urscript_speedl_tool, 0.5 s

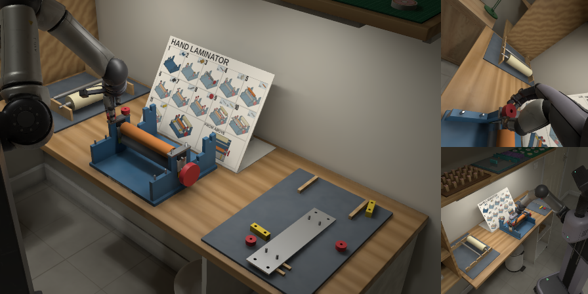R -293 777 1374, 0 100 -1, -26 1 96, 19, tips 12 23 104, 20 54 105, 5 55 104, -8 36 47. Base. Camera 1779, 1 54 84, 100 -2 0

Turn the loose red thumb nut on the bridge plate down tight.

speedl(in_tool([0.001, -0.002, -0.001, 0.01, 0.01, 1.47]), a=5)
rq_move(242)
set_thumb([-0.001, -0.013, 0.008])
set_index([0.001, 0.007, 0.002])
set_middle([0.001, 0.005, 0.002])
set_ring([0.000, 0.000, 0.000])
set_base([0.000, 0.000, 0.000])
